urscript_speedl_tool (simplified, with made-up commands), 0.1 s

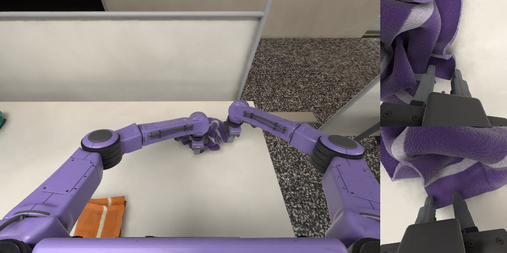R 201 720 449, 0 100 0, 0 0 100, 32. L 32 720 381, 0 100 0, 0 0 -100, 30. Base. Head 0 54. Camera 1522, 0 81 58, 100 0 0

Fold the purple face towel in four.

right: speedl(in_tool([-0.006, 0.000, 0.017, 0.00, 0.00, 0.00]), a=5)
right: rq_move(169)
left: speedl(in_tool([0.000, -0.003, 0.017, 0.00, 0.00, 0.00]), a=5)
left: rq_move(174)
set_base([0.000, 0.000, 0.00])
set_head([0.00, 0.00])
